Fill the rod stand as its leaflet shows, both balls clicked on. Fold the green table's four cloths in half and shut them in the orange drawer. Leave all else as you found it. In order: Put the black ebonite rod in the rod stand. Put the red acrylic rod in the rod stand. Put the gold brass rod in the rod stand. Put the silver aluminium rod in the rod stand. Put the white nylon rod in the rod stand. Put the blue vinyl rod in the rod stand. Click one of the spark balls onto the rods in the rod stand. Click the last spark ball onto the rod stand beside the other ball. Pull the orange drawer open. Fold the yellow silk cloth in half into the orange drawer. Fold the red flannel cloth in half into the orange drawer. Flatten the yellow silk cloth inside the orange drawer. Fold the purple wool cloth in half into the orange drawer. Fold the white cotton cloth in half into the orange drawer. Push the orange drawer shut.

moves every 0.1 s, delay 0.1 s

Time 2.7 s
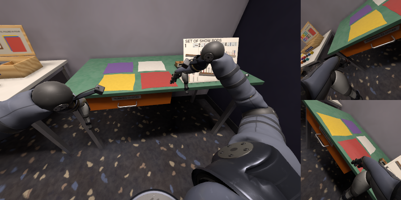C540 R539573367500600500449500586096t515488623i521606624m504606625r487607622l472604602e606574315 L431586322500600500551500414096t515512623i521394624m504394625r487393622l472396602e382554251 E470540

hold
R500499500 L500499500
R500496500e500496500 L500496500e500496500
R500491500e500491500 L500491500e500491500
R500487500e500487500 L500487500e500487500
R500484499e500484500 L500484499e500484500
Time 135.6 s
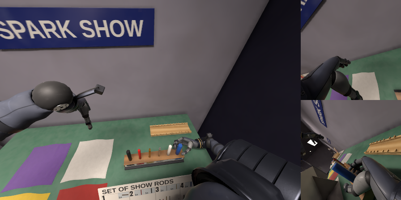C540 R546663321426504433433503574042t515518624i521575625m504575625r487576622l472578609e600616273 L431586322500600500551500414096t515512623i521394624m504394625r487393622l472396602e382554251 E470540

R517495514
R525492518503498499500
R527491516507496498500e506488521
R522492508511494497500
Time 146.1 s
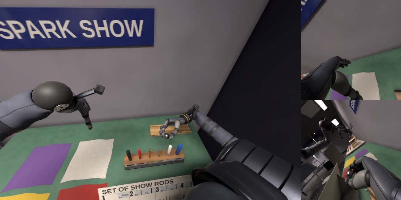C540 R523618318463524410407488535022t518535625i523573627m503571627r487579622l472581609e603610285 L431586322500600500551500414096t515512623i521394624m504394625r487393622l472396602e382554251 E470540

R490502498518494498500
R490502498519495498500
R491501498519495498500
R491501497518494498500
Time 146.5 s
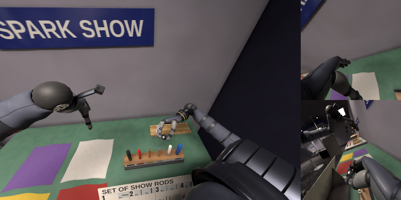C540 R520619318472549417404483523022t518535625i523573627m503571627r487579622l472581609e602609289 L431586322500600500551500414096t515512623i521394624m504394625r487393622l472396602e382554251 E470540

R491501497518494498500
R491501497518494499500
R491502497518495499500
R491502497519495498500
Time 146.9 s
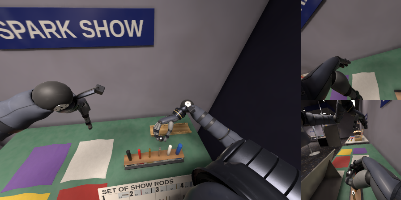C540 R516621317480570431402481509022t518535625i523573627m503571627r487579622l472581609e601608293 L431586322500600500551500414096t515512623i521394624m504394625r487393622l472396602e382554251 E470540

R491502497519494498500
R491502497518494498500
R491502496518495499500
R491502496518495499500
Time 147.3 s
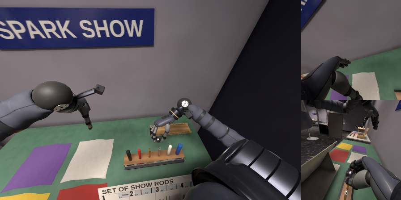C540 R512623317488587452402483495022t518535625i523573627m503571627r487579622l472581609e601607295 L431586322500600500551500414096t515512623i521394624m504394625r487393622l472396602e382554251 E470540

R491502496518494498500
R491503496518494498500
R491504496519494499500
R490506496518495499500
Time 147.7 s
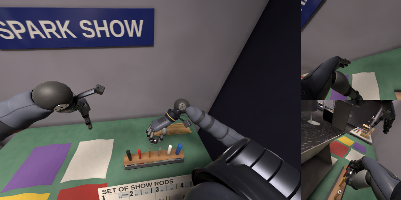C540 R509625316493597476402489483022t518535625i523573627m503571627r487579622l472581609e600606297 L431586322500600500551500414096t515512623i521394624m504394625r487393622l472396602e382554251 E470540

R487514496515496499500
R484522496511497499500
R486524497
R490519499502499500500
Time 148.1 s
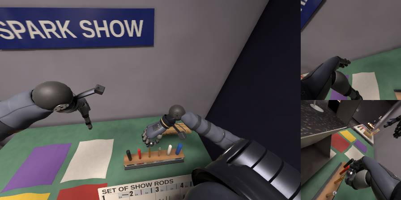C540 R503632315495600495403494476022t518535625i523573627m503571627r487579622l472581609e598608298 L431586322500600500551500414096t515512623i521394624m504394625r487393622l472396602e382554251 E470540

R495511500
hold
R500500499
hold
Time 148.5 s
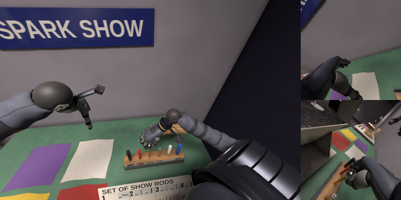C540 R501636315495600496403495475022t518535625i523573627m503571627r487579622l472581609e596611297 L431586322500600500551500414096t515512623i521394624m504394625r487393622l472396602e382554251 E470540

hold
hold
R501504500
R502509500
R501511500
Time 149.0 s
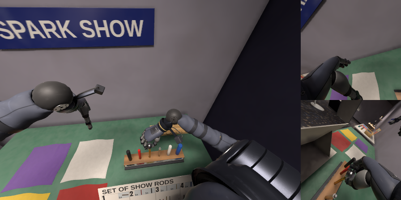C540 R501637315495600496403494475022t518535625i523573627m503571627r487579622l472581609e596611296 L431586322500600500551500414096t515512623i521394624m504394625r487393622l472396602e382554251 E470540

R500511500
R500509500
R500507500
R500505500
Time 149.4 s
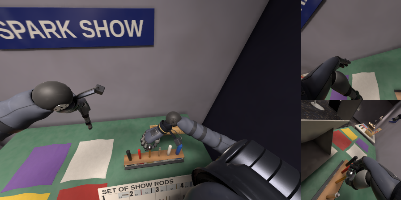C540 R502641315495600496403494475022t518535625i523573627m503571627r487579622l472581609e596611294 L431586322500600500551500414096t515512623i521394624m504394625r487393622l472396602e382554251 E470540

R500504500
R500504500
R500503499
hold
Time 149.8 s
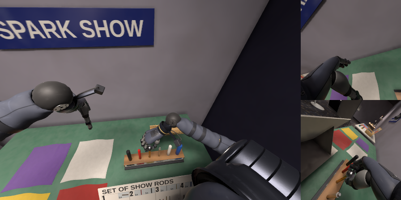C540 R502643315495600496403494475022t518535625i523573627m503571627r487579622l472581609e596612294 L431586322500600500551500414096t515512623i521394624m504394625r487393622l472396602e382554251 E470540

R500500500
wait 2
R500502500
R500503500
R500504500
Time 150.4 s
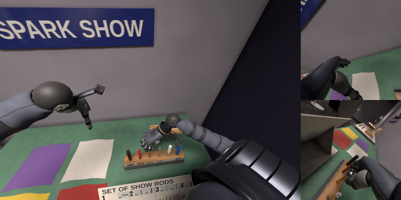C540 R502644315495600496403494475022t518535625i523573627m503571627r487579622l472581609e596612293 L431586322500600500551500414096t515512623i521394624m504394625r487393622l472396602e382554251 E470540

R500504500
R500503499
R500503499
R500505500
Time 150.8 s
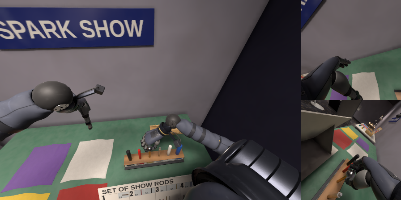C540 R502645315495600496403494475022t518535625i523573627m503571627r487579622l472581609e596612293 L431586322500600500551500414096t515512623i521394624m504394625r487393622l472396602e382554251 E470540

hold
R500504500
hold
R501504500
hold
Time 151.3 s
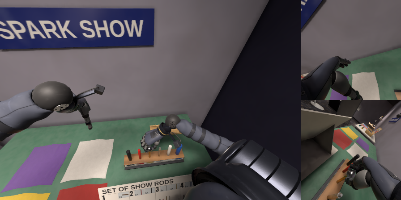C540 R501646315495600496403494475020t518536625i523573627m503570627r487579622l472581609e596612293 L431586323500600500551500414096t515512623i521394624m504394625r487393622l472396602e382554251 E470540

hold
R501506500
R501508500
hold
Rt499511496
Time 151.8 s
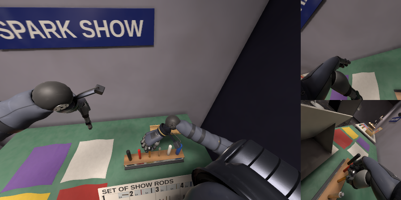C540 R502648315495600496403494475007t518544622i522569627m503565626r487579622l472581609e596613292 L431586322500600500551500414096t515512623i521394624m504394625r487393622l472396602e382554251 E470540

Rt498505498i500496500
hold
hold
hold
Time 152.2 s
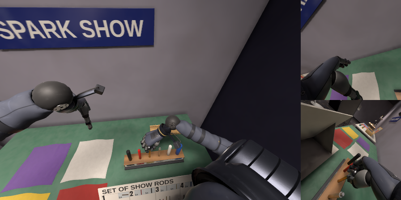C540 R502648315495600496403494475006t517545622i523567627m503565626r487579622l472581609e596613292 L431586322500600500551500414096t515512623i521394624m504394625r487393622l472396602e382554251 E470540

R500502500
R500503500
R500503499
hold
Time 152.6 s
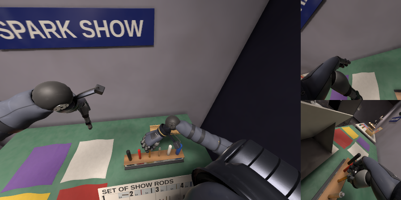C540 R501648315495600496403494475005t517546622i522566627m503564625r487579622l472581609e596613292 L431586322500600500551500414096t515512623i521394624m504394625r487393622l472396602e382554251 E470540

hold
hold
R500501500t499502499i500499500m500498499
R500500500t500499500i500501500m500499500
